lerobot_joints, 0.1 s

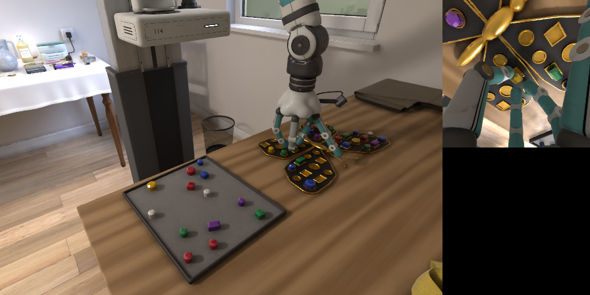R joints -14 50 105 0 26 108, 552 124 30, 0 0 -100, -7 -100 0, 21, tips 0 -19 147, 110 -36 132, 11 15 146, -11 15 146, -109 -36 132. Torso joints 744. Camera 931 -385 385, -70 50 -52, 59 81 -2
{"j1.pos": -14.1, "j2.pos": 49.7, "j3.pos": 104.6, "j4.pos": 0.1, "j5.pos": 25.6, "j6.pos": 108.3, "grip.pos": 14, "thumb_x.pos": 0.0, "thumb_y.pos": -19.2, "thumb_z.pos": 146.8, "index_x.pos": 109.7, "index_y.pos": -35.8, "index_z.pos": 132.1, "middle_x.pos": 10.9, "middle_y.pos": 15.1, "middle_z.pos": 146.4, "ring_x.pos": -10.8, "ring_y.pos": 14.8, "ring_z.pos": 146.1, "little_x.pos": -109.5, "little_y.pos": -35.5, "little_z.pos": 132.2, "t1.pos": 744.3}

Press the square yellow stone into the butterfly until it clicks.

{"j1.pos": -14.2, "j2.pos": 48.5, "j3.pos": 104.8, "j4.pos": 0.1, "j5.pos": 26.7, "j6.pos": 108.4, "grip.pos": 8, "thumb_x.pos": 0.0, "thumb_y.pos": -14.1, "thumb_z.pos": 146.8, "index_x.pos": 112.1, "index_y.pos": -36.5, "index_z.pos": 129.6, "middle_x.pos": 7.9, "middle_y.pos": 11.1, "middle_z.pos": 146.4, "ring_x.pos": -8.6, "ring_y.pos": 11.5, "ring_z.pos": 146.9, "little_x.pos": -112.5, "little_y.pos": -36.2, "little_z.pos": 129.2, "t1.pos": 744.3}
